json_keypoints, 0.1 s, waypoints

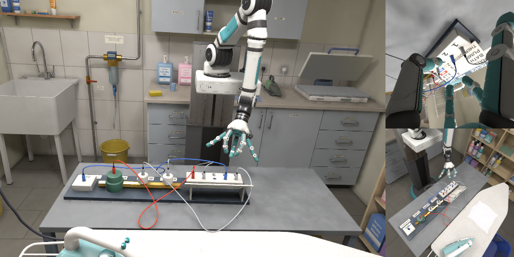R 471 42 133, 59 -29 -75, 74 -17 65, 56, tips 0 -37 147, 110 -36 132, 21 29 146, -21 29 146, -112 -36 130. Base. Camera 1527 -186 706, -91 5 -40, 3 100 6
{"arm": {"points": [400.7, 76.7, 223.6, 442.9, 48.4, 108.4, 499.7, 35.2, 157.9], "thumb": [0.0, -36.7, 146.9], "index": [109.9, -35.5, 131.9], "middle": [21.0, 29.3, 146.3], "ring": [-21.1, 29.2, 146.5], "little": [-111.8, -36.2, 130.2]}, "base": [0.0, 0.0, 0.000]}

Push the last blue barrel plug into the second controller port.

{"arm": {"points": [404.8, 87.5, 252.5, 426.9, 54.3, 132.5, 492.7, 39.6, 175.3], "thumb": [0.0, -37.9, 146.9], "index": [113.4, -36.6, 128.3], "middle": [21.8, 31.1, 146.3], "ring": [-22.1, 31.0, 146.4], "little": [-113.2, -36.6, 128.6]}, "base": [-0.5, -0.2, 0.000]}
